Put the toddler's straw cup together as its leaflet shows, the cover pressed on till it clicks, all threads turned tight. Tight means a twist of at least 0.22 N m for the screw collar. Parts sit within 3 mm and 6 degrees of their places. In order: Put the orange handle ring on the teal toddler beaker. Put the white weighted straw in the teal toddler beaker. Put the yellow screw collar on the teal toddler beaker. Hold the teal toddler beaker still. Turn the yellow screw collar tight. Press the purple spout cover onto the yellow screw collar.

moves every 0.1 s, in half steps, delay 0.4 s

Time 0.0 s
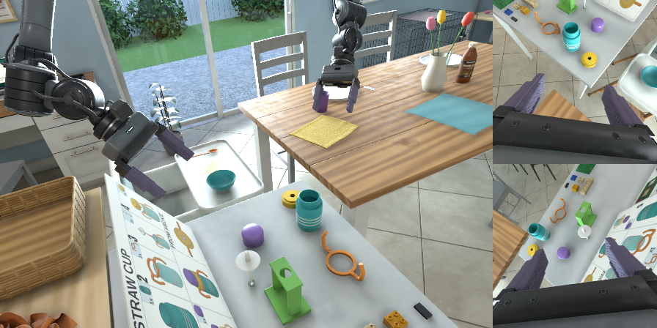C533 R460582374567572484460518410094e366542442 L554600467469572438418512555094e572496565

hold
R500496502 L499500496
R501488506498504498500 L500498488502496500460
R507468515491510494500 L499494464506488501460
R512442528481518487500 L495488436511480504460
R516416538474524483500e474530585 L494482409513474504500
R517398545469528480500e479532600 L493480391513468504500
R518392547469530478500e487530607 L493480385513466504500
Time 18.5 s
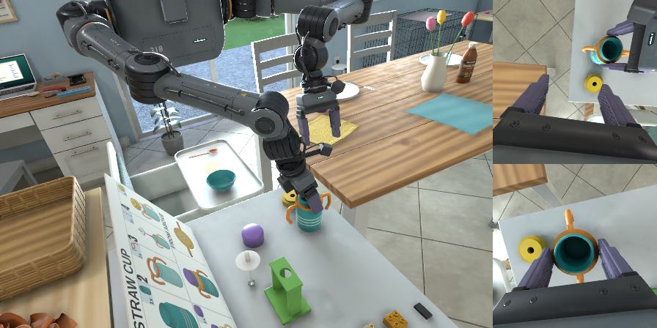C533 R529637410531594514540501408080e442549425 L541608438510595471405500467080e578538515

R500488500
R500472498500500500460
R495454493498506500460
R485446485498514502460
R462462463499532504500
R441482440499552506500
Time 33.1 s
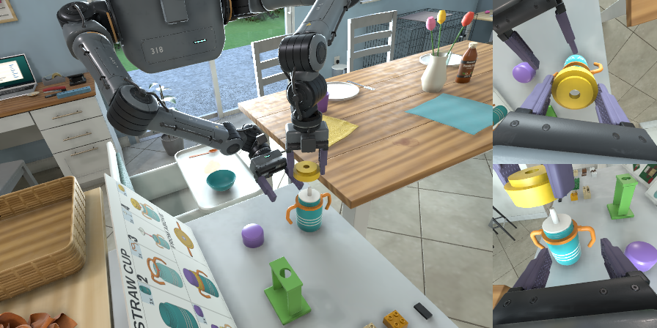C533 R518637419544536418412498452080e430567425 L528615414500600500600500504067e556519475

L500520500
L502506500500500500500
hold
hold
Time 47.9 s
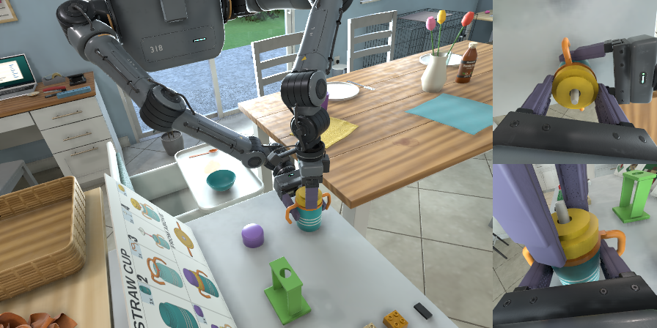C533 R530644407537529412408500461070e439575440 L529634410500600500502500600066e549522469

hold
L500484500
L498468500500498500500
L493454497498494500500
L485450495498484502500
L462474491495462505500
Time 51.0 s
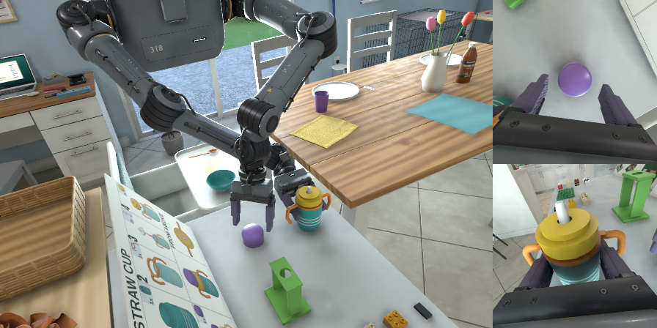C533 R530644407537529412408500461070e439575441 L490647401491597475405500532082e541546466

L500502500
hold
L500500500500500500460
L500500500500500500460
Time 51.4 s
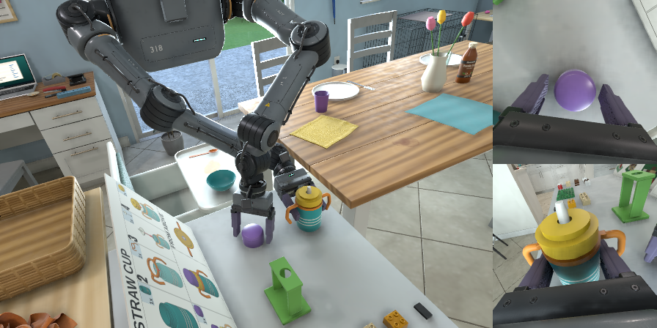C533 R530645407537529412408500461070e439575441 L489656399491597476406500533082e537550465

L500500500500500500460
hold
L500500500500500500460
L500500500500500500460
L500500500500500500490
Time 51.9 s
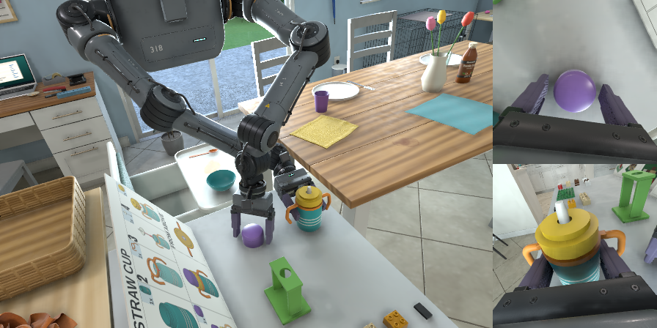C533 R530644407537529412408500461070e439575441 L489656399491597476406500533082e537551465

L500500500500500500490
L500500500500500500490
L500500500500500500490
L500500500500500500490
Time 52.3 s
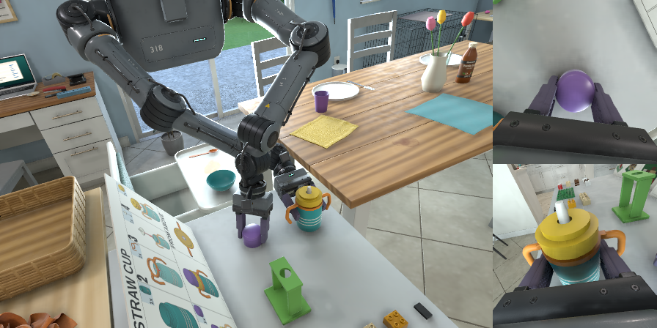C533 R530644407537529412408500461070e439575441 L489656399491597475406500533054e537551465

hold
hold
hold
hold
L500480500e503482495
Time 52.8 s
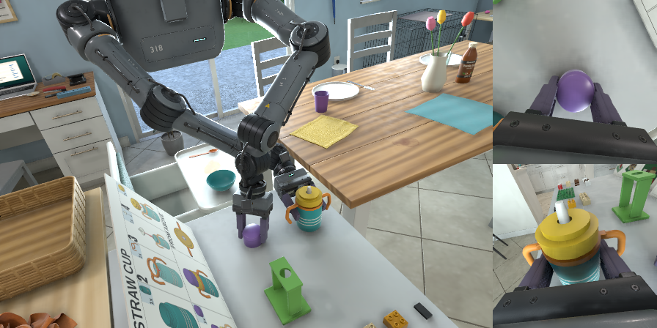C533 R530644407537529412408500461070e439575441 L489656399491597475406500533052e537551465

L502456500
L508426500500496500500
L515406505502492500500
L539414511502482500500
L565434518504470499500
L589444525504458499500
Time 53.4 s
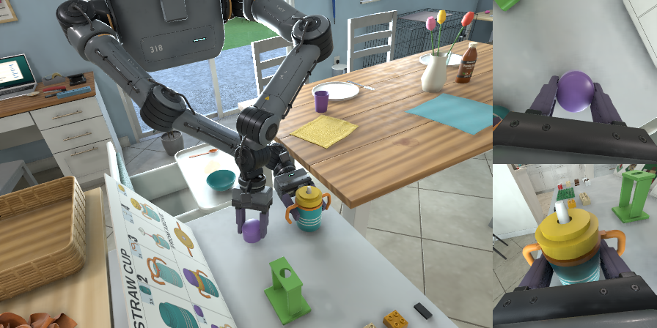C533 R530645407537529412408500461070e439575441 L490649399491596475406500533052e539547464

L600442529502452500500
L604442530500450500500
L600446529500452500500
L582460524500460500500e536474540
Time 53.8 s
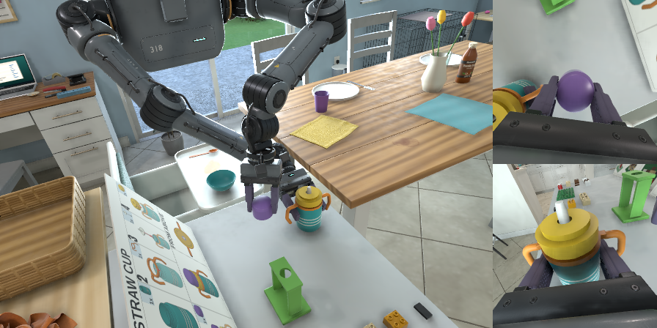C533 R530644407537529412408500461070e439575441 L500632402496597475401500516052e548537468

L560480516500470498500
L535512509500482498500
L513538504
L502536502
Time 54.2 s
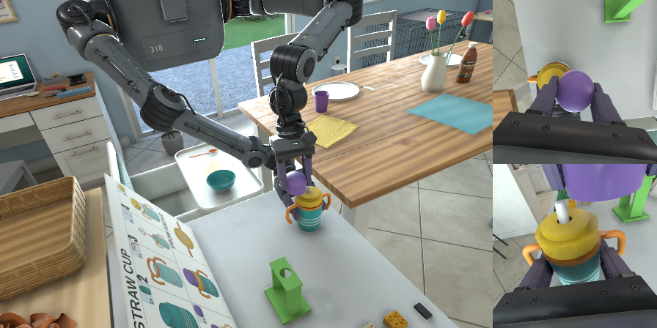C533 R530644407537529412408500461070e439575441 L520621407504597475401499483052e561531480

L500516500
L500504498500500500490
L500502500500500500490
L498500500500500500490
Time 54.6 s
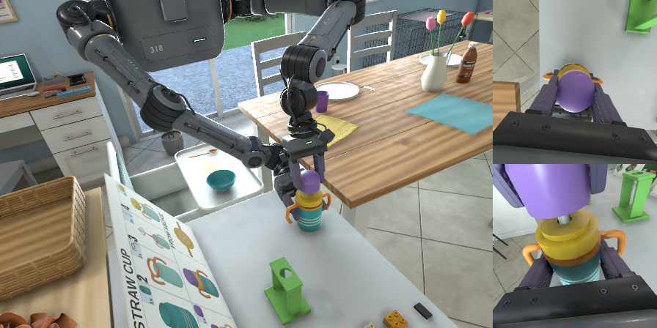C533 R530645407537529412408500461070e439575440 L529623410508597476405500469053e563531483

L500500500500500500490
L500500500
hold
hold
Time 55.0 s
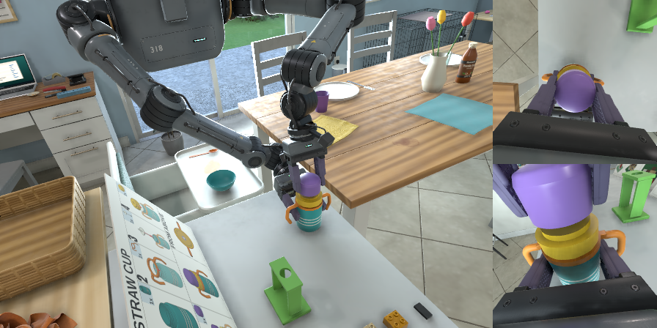C533 R530644407537529412408500461070e439575440 L529624410508597476405500469056e563532483

hold
L500502500
L500506500
L500510498
L500512498
L500512500
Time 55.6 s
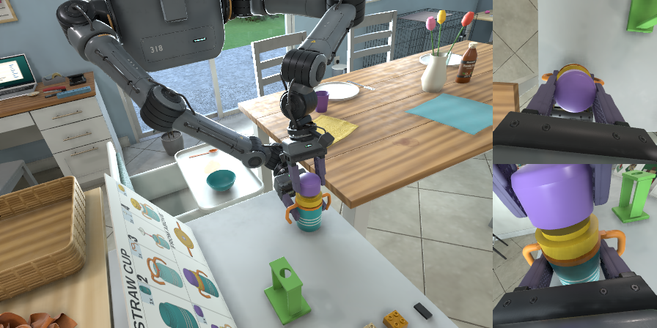C533 R530644407537529412408500461070e439575440 L529624410508597476405500469058e563532483

L500512500
L500512500
L500514500
L500514502
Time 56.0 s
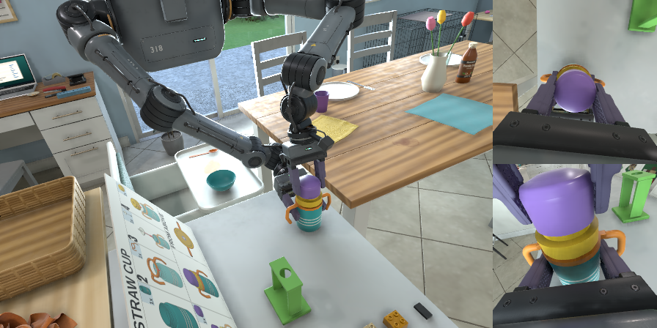C533 R530644407537529412408500461070e439575440 L529627410508597476405500469058e563534483

R500500500498500500500 L500518502
L500518502
L500520502
hold
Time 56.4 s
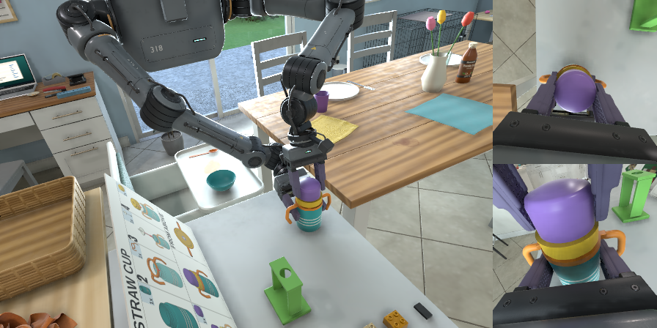C533 R530645407537529412408500462070e439575440 L529628410508597476405500469058e563535483

hold
L498518502
L498514502
L498508502
L500500502
L500496502
L500494500
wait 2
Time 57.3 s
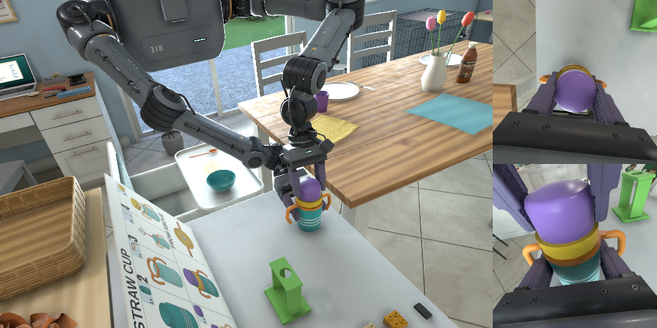C533 R530644407537529412408500462070e439575441 L529628410508597475405500469058e563535483

hold
hold
R500500500500500500500 L500500500
hold
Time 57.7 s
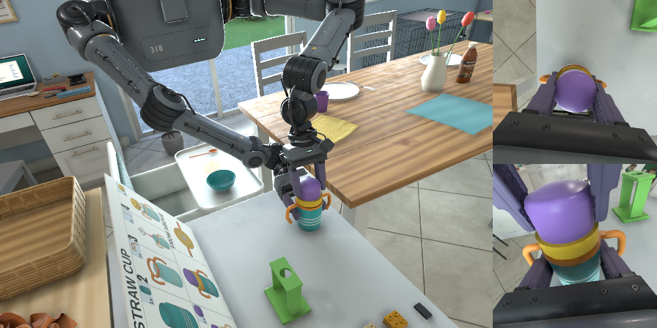C533 R530644407537529412408500462070e439575440 L529628410508597475405500469058e563535483

hold
hold
R500500500500500500510 L500500500500500500524
R500500500500500500509
L500500500
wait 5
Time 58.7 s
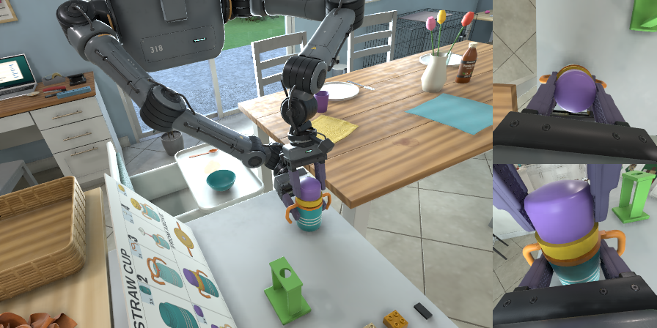C533 R530644407537529412408500462070e439575440 L529628410508597476405500469058e563535483

R498500502 L500496500
R496498509 L500488500
R490494520 L498472500
R482488542 L496452503
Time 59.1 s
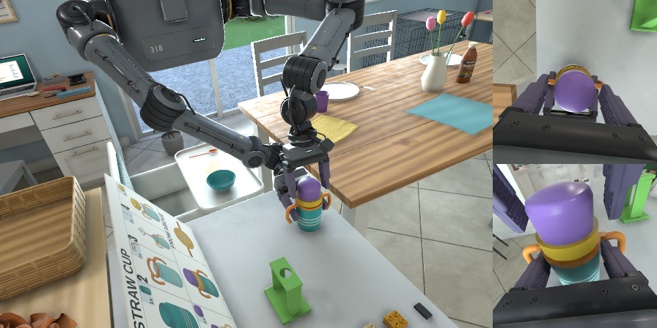C533 R530644407537529412408500462079e439575440 L529628410508597476405500469082e563535483

R477482558 L484438511
R475480566 L459436531
R474478575e502494498 L443444540e497454495
R475474589e514492507 L450460536e492448489
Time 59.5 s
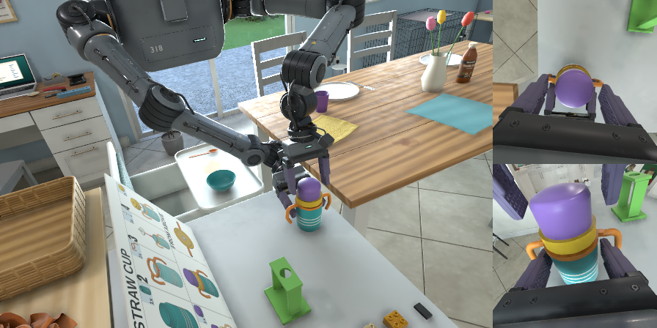C533 R528643411537529412408500461079e438574439 L529624410508597476405500469082e563533483

R480474586e519490513 L466478525e490460492
R491480557498502500500e515494511 L486492511
R495490527 L496498503
hold
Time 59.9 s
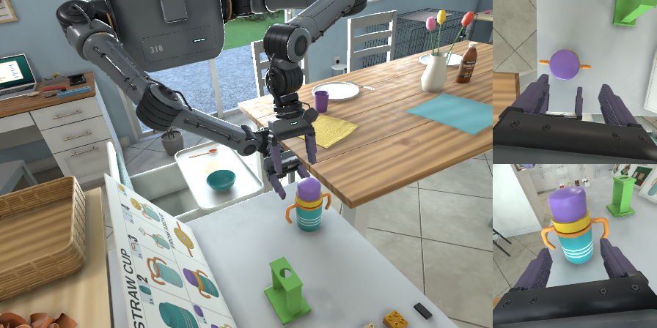C533 R523639426537529412408500461079e438572437 L520610416508596475405500469082e564525483

R500500502
hold
hold
R500500500
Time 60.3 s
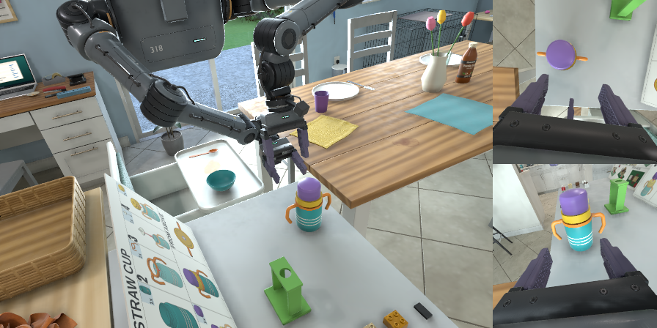C533 R521635437536529411408500462079e441571439 L517609419508597475405500469082e563520482

hold
hold
hold
hold
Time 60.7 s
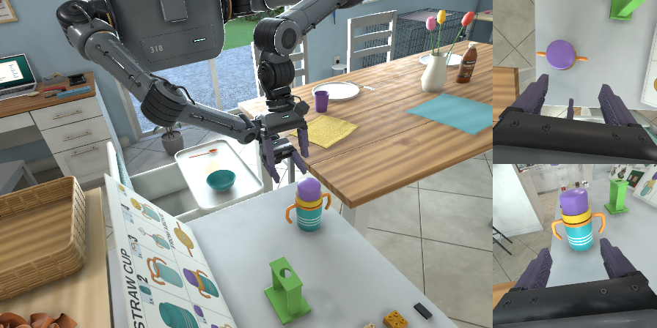C533 R521635437536529411407500462079e441571439 L517609419508597476405500469082e563520482

hold
hold
hold
hold
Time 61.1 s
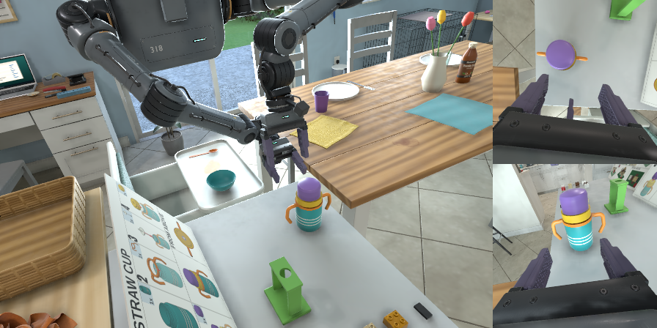C533 R521635437536529411407500462079e441571439 L517609419508597476405500469082e563520482

done
